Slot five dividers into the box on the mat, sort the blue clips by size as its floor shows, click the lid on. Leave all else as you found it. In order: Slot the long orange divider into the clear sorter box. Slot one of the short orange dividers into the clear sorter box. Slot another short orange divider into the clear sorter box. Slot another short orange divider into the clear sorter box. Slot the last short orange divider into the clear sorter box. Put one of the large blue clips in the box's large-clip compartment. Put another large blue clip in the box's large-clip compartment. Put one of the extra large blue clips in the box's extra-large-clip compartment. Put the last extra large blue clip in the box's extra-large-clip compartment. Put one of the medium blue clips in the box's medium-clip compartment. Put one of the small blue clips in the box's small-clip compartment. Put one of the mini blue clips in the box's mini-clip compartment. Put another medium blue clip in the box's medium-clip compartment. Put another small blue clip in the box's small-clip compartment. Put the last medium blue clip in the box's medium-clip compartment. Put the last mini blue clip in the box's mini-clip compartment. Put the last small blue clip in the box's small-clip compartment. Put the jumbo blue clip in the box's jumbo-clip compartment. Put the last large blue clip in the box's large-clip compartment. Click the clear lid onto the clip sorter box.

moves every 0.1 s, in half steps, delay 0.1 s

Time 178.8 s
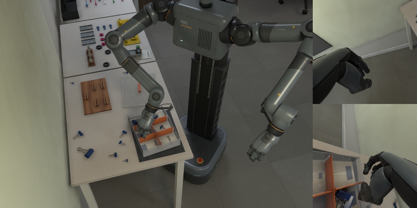C548 R475823487478597508464499407010t517528607i526565609m506544574r487540567e444731567 L604782429500600500573500568015t517469623i525437625m506437625r487459567e656683507

R425500413495472498500e501484487
R425502413495472498500e507488479
R434514424496476498500e515504476
R448532439496482498500e523524478
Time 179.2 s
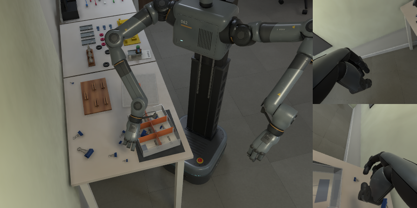C548 R462823470479598502482498402010t517528607i526565609m506544574r487540567e445729564 L604782429500600500573500568015t517469623i525437625m506437625r487459567e656683507

R466542458496486500500e526534481
R478538475497490501500
R486526487
hold
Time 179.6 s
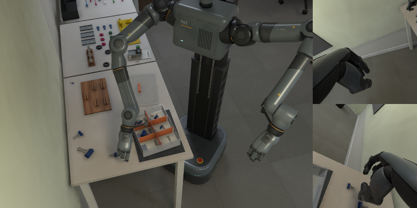C548 R454831461479598498491496400010t517528607i526565609m506544574r487540567e450734559 L604782428500600500574500568015t517469623i525437625m506437625r487459567e656683507

R500504500
hold
hold
R500516504t500498500i500502500
R500532509
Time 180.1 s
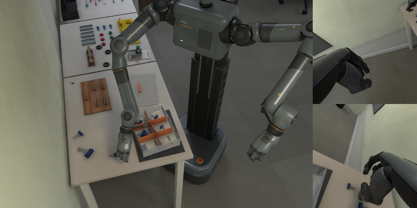C548 R454832461479598498491496401010t517528607i526565609m506544574r487540567e451736559 L604782429500600500574500568015t517469623i525437625m506437625r487459567e656683507

R501546512
R502550510
R501546507500502500500
R501538503
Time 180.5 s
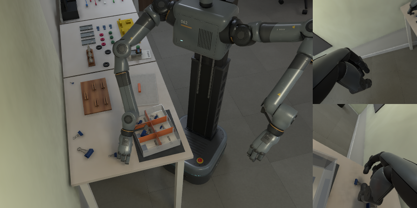C548 R454842463479598498491496401013t517526607i526567609m506544574r487540567e455744560 L603782429500600500574500568015t517469623i525437625m506437625r487459567e656683507

R502528501
R500520500
hold
R499506502
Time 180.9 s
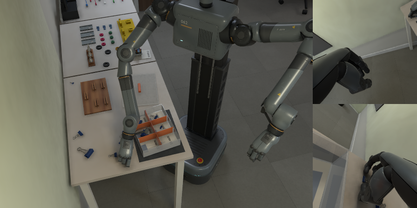C548 R454847463479598498490496401012t517526607i526566608m506544574r487540567e458748560 L604782429500600500574500568015t517469623i525437625m506437625r487459567e656683507

Rt500499501i500501501
hold
Rt500502501i500499501
Rt500504501i499496501
hold
Rt501504500i500496500
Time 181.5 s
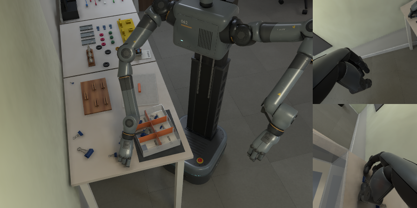C548 R454847463479598498490496401009t517528607i526564608m506544574r487540567e458748560 L604782429500600500574500568015t517469623i525437625m506437625r487459567e656683507

Ri500496500
Ri499496500
Rt500501501i500496501
Rt500502501i500496501
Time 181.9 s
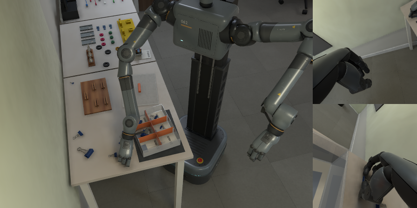C548 R454847463479598498490496401004t517531607i525560608m506544574r487540567e458748560 L604782429500600500574500568015t517469623i525437625m506437625r487459567e656683507

Rt500499500i500501500
Rt501501499i500499499m500500499r500500499
R499506502t501502499i500499499m500500497r500500497
R499494502t501503499i500497499
